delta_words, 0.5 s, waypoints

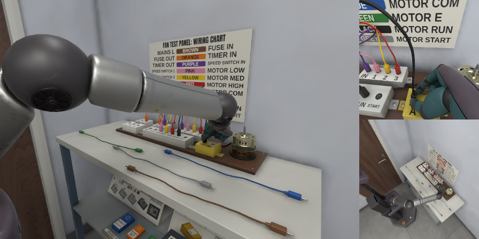R 99 235 632, -40 79 47, 74 -3 67, 2, tips 18 35 124, 17 58 126, 7 45 63, -10 43 56, -22 42 51. Base. Camera 302, 0 25 97, 100 0 0

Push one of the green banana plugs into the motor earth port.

R right 4 up 40 near 24 tipnear 1 open 11t497493501i498508499m500499506r500498506l500498503 B500500500
